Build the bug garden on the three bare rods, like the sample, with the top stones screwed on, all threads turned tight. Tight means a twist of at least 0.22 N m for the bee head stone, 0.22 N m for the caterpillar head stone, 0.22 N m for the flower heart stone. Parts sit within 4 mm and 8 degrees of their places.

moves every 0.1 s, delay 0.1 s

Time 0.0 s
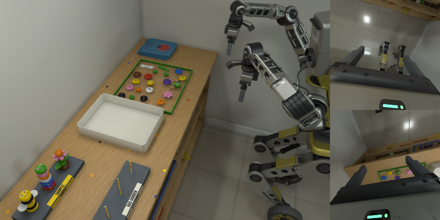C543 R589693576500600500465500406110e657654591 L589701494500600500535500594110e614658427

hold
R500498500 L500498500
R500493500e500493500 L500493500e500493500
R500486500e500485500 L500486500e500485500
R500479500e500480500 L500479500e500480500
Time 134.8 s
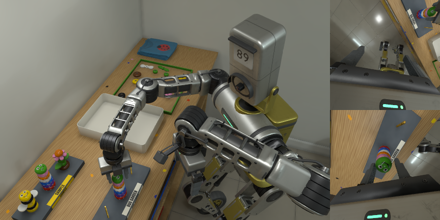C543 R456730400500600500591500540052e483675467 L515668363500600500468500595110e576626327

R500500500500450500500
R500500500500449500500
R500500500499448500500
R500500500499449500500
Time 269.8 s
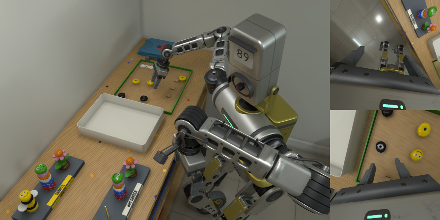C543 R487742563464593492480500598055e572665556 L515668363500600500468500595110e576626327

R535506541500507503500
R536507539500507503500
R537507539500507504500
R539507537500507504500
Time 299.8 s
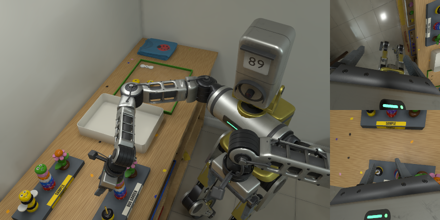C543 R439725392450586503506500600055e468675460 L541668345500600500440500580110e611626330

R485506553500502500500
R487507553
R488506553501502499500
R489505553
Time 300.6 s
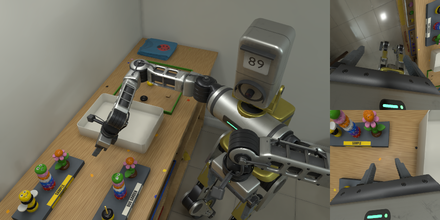C543 R428730440450587505511500599055e474677504 L541668345500600500440500580110e611626330

R495505555
R496505554501501500500
R498506554501502500500
R499506555500502500500
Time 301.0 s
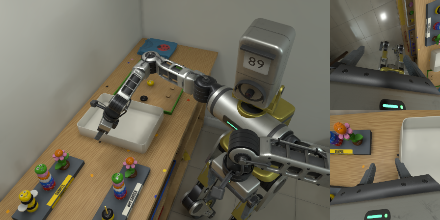C543 R426732464450587507513500599055e485678522 L541668345500600500440500580110e611626330

R500505555
R502505555500501500500
R503505554500502500500
R504505554e534502519 Le499500500
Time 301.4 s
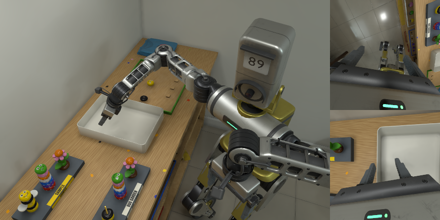C543 R427735488450586507515500599055e501678535 L541668345500600500440500580110e611626330

R505505555500502500500e534503517
R506506555500502500500e533501513
R508506554e531500511
R509505553500502500500e529499509
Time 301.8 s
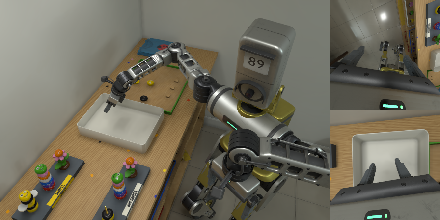C543 R429737512451587509518500598055e516678543 L541668345500600500440500580110e611626330

R510505554e528498508
R511505554e526499506
R513506554501502500500e524501504
R514506553e521502503
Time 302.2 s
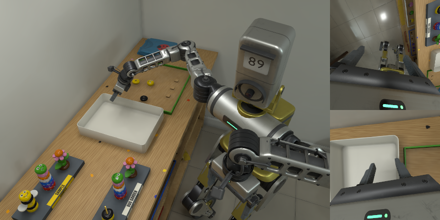C543 R434740536451587509520500598055e528678546 L541668345500600500440500580110e611626330

R515505552500501500500e519503502
R517506551500502500500e517503502
R519508551e515505501 Le500503500
R520508551500501500500e514508500
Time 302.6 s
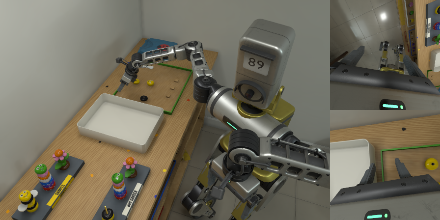C543 R441743559451587511522500597055e537679547 L541668345500600500440500580110e611626330

R521508550500501500500e510510500
R522510549501502500500e506511500
R522510549e504513499
R521510547500501500500e498514499
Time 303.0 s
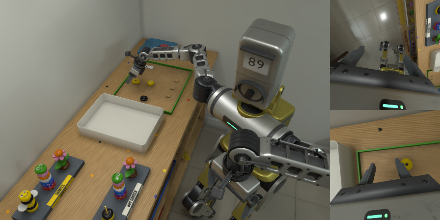C543 R450746581451587512525500597055e542683547 L541668345500600500440500580110e611626330

R515515535500501500500e495516498
R509519521
R504516510
R501509503
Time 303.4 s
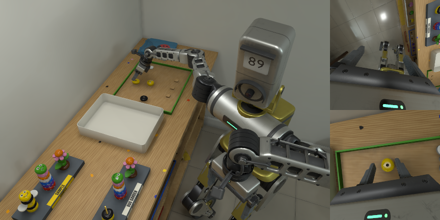C543 R456753594451587512525500597055e540690546 L541668345500600500440500580110e611626330

R500504500
hold
hold
hold
R499504501
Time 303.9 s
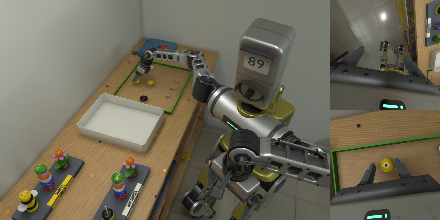C543 R456755595451587513525500597055e540691546 L541668345500600500440500580110e611626330

R498509501
R498513500
R500515500
R500511500
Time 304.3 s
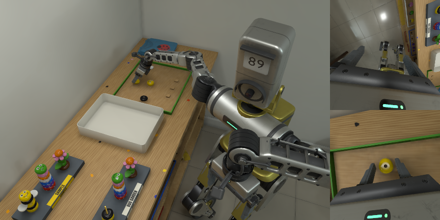C543 R456758595452587513525500597055e538693546 L541668345500600500440500580110e611626330

R500507500
hold
R500501500
R500500500500500500492
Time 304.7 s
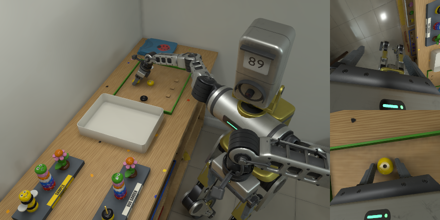C543 R456762595451586513525500597055e537695545 L541668345500600500440500580110e611626330

hold
R500500500500500500492
hold
hold
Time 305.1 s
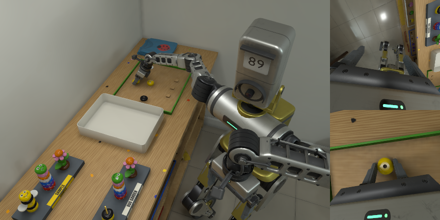C543 R456762595451586513525500597044e537695545 L541668345500600500440500580110e611626330

hold
R500492500500500500492
R499484497
R494478485
R487476470
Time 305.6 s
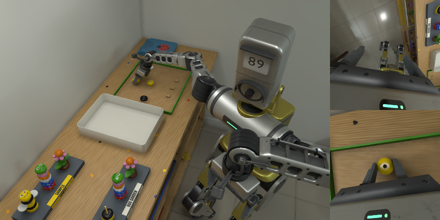C543 R455759594452587513525500597044e538693546 L541668345500600500440500580110e611626330

R482478459500499500500e506482503
R480482454500498500500e501485502
R479484452e497485501
R479484450499498500500e492486501
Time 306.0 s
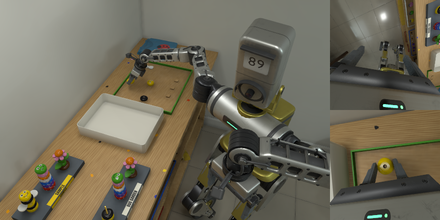C543 R448749578451586513524499597044e541684547 L541668345500600500440500580110e611626330

R481485450e490488501
R483486449500499500500e489491500 Le500501501
R485487448500499500500e488492500
R486489447499498500500e485495499
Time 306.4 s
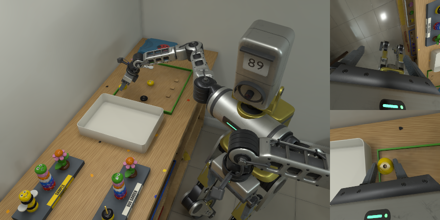C543 R440743556451587512522499598044e537679547 L541668345500600500440500580110e611627330

R488492447e483498498
R489492447500499500500e481499498
R490491446500498500500e477500496
R490491446e474500495
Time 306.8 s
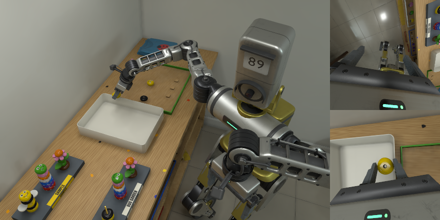C543 R435739533451587510520500598044e530677546 L541668345500600500440500580110e611626330

R491492446500499500500e472501493
R493492446500499500500
R495491446499498500500
R496491445499498500500
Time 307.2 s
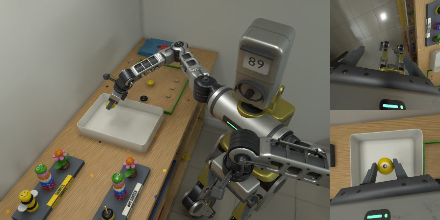C543 R431735509451587509518500598044e517678543 L541668345500600500440500580110e611626330

R497492445500498500500
R498492445
R500492446500499500500
R501491446500498500500
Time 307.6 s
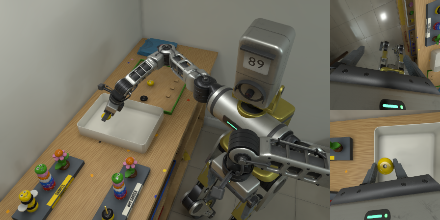C543 R430731484451587508516500599044e502678536 L541668345500600500440500580110e611626330

R502491445
R503491445500499500500
R505492446500498500500e467497464
R506492446e470495461 Le500497500
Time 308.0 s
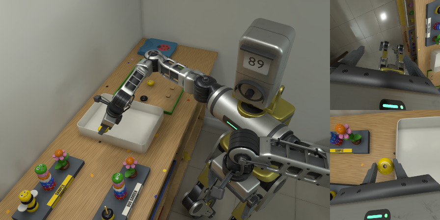C543 R431727460451587507514500599044e486678523 L541668345500600500440500580110e611626330

R508491446499499500500e473497458
R509491446499498500500e476498455
R509491446500498500500e479495454
R511491447
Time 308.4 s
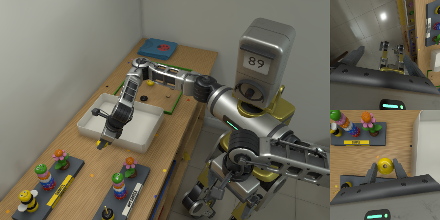C543 R434723436450587505511500599044e474677504 L541668345500600500440500580110e611626330

R513491447500499500500
R513491447499498500500
R514494447499498500500
R516496447500498500500
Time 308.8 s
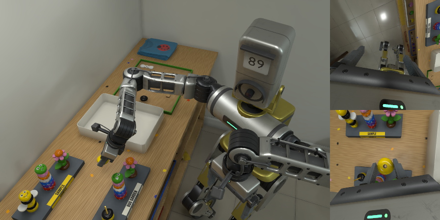C543 R439720413450587505509500600044e468675483 L541668345500600500440500580110e611626330

R518498448500498500500
R519501449e505497451
R519510452500498501500e508500453 Le500501500
R518519457
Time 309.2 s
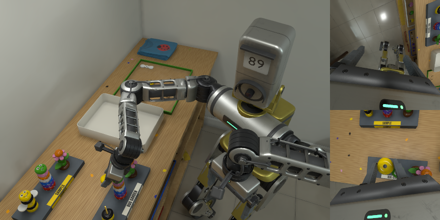C543 R447719390451587504507500600044e468674460 L541668345500600500440500580110e611625330

R513525469
R507525482499499500500
R503520493
R501511499
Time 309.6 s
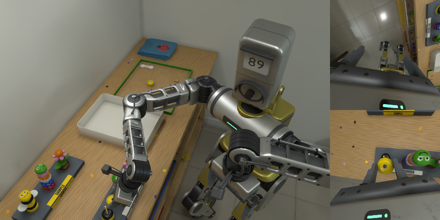C543 R453729376450586503505500600044e472678446 L541668345500600500440500580110e611626330

R500504500
hold
hold
R495501501
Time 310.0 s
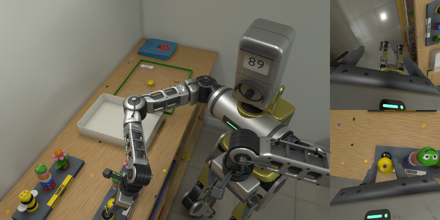C543 R453732375450586502505500600044e472680446 L541668345500600500440500580110e611626330

R489501501
R485502502
R483503502
R486504501
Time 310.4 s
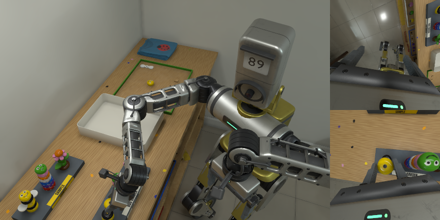C543 R449732376450587502505500600044e472680446 L541668345500600500440500580110e611626330

R490505501
R495505500
R498504500
R500503500
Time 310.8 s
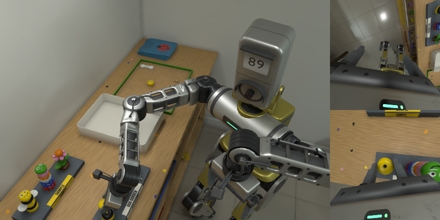C543 R444734376450587502505500600044e472681447 L541668345500600500440500580110e611626330

R500504500
R500505500
R500506500
R500514500
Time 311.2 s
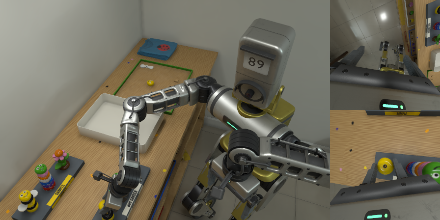C543 R444736376450587502505500600044e472682447 L541668345500600500440500580110e611626330

R500523500
R500525500
R500520499
R501512500
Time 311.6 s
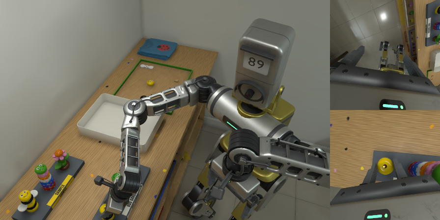C543 R444745376450587502505500600044e472686446 L541668345500600500440500580110e611626330

R501505500
hold
hold
R500500500500500500510
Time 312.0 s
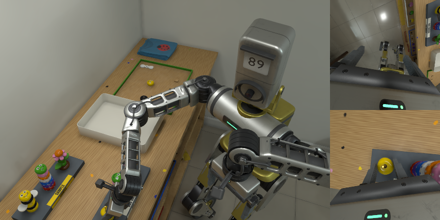C543 R444748376450586502505500600044e473688446 L541668345500600500440500580110e611626330

R500500500500500500509
hold
hold
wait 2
R500493500
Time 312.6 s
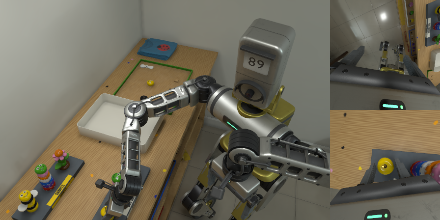C543 R444748376450586502505500600053e473688446 L541668345500600500440500580110e611626330

R499483500
R499469501
R500458503500501499492
R497455513
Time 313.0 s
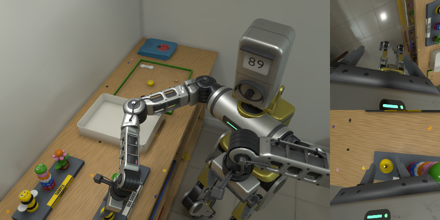C543 R444738376450587502505500600049e472684447 L541668345500600500440500580110e611626330

R493460525500502499492
R489475539500504498500
R488489548500505498496
R488499552500505498500e494496548
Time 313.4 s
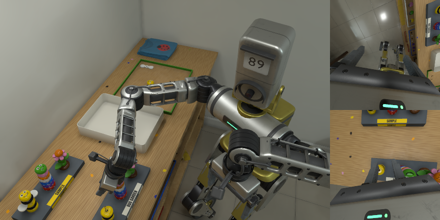C543 R441724390452588504509500600033e469677457 L541668345500600500440500580110e611626330

R489503553500504498500
R491505553501504498500
R491505553500505498500
R492505553500505498500
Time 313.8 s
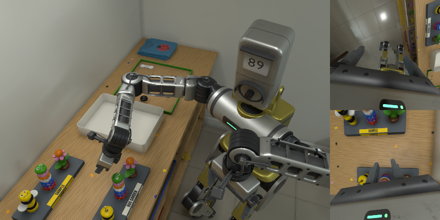C543 R436725413455589507516500599033e467676478 L541668345500600500440500580110e611626331

R494505554500505498500
R495504554500504498500
R496504554500504498500
R497505553500505498500
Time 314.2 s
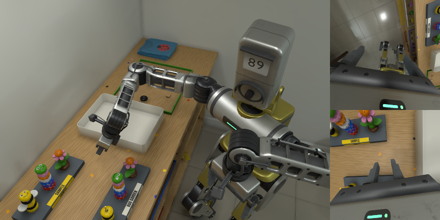C543 R433727437458590509522500597033e472678499 L541668345500600500440500580110e611626331

R498505553500505498500e523498541
R500504554500504498500
R501504554500504498500
R502505554500504499500
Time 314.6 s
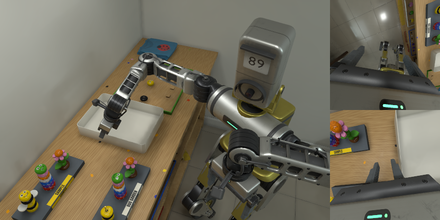C543 R433729460461591512529500596033e482678518 L541668345500600500440500580110e611626330

R503504554500505499500
R504504554499505498500
R505504553499504498500
R507504553500504498500e535500524
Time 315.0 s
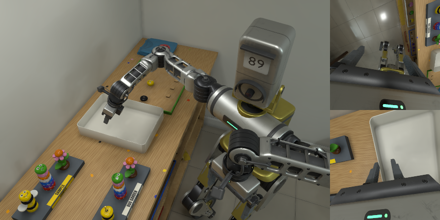C543 R434731484464592513536500593033e496677532 L541668345500600500440500580110e611626330

R508504553500504498500e535501521
R509504553499505498500e535501518
R510504553499505499500e534500514
R511504553500504499500e533500512
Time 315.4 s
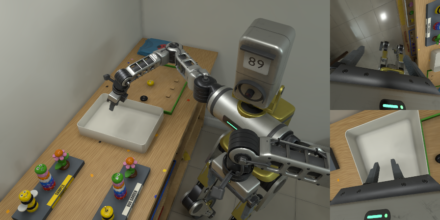C543 R438733508467593514542500591033e512678541 L541668345500600500440500580110e611626330

R513504552500504498500e530500509
R514504552500505498500e528500507
R515504551499505499500e528501506
R516504551499504499500e527501504
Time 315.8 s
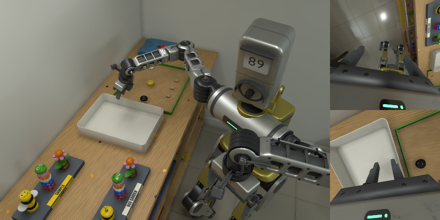C543 R444734531471594516548500588033e526678546 L541668345500600500440500580110e611626330

R518504551499504498500e523501503
R519505550500504498500e521501502
R520505550500505499500e519501501
R521504550499505499500e516500501
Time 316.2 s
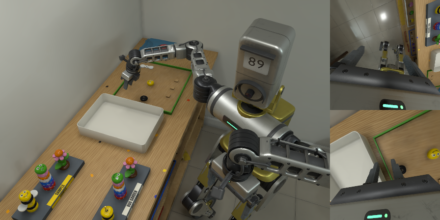C543 R452736553474595516553500585033e537678547 L541668345500600500440500580110e611626330

R522504549499504498500e513501500
R524505548499504498500e510505500
R525506547499505498500
R524506545499505499500
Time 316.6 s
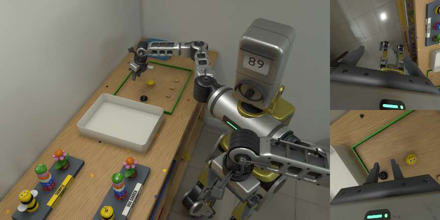C543 R462738575477596516559500581033e543679547 L541668345500600500440500580110e611626330

R522505541500504499500
R517504530500503499500
R511502518500502499500
R505501508
